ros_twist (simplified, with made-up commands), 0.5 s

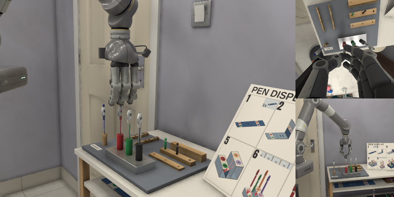R 569 -133 965, 1 0 -100, 44 -90 1, 0, tips 0 -9 175, 30 5 177, 0 7 178, -30 5 177. Base. Camera 648 -931 1118, 1 98 -19, 100 0 3

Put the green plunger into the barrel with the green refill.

twist: {linear: {x: 0.004, y: -0.009, z: 0.026}, angular: {x: 0.00, y: 0.00, z: 0.00}}
gripper: {position: 0.000}
thumb: {thumb_x: 0.000, thumb_y: 0.005, thumb_z: -0.002}
index: {index_x: 0.000, index_y: 0.000, index_z: 0.000}
middle: {middle_x: 0.000, middle_y: 0.000, middle_z: 0.000}
ring: {ring_x: 0.000, ring_y: -0.002, ring_z: -0.001}
cmd_vel: {linear: {x: 0.000, y: 0.000}, angular: {z: 0.000}}
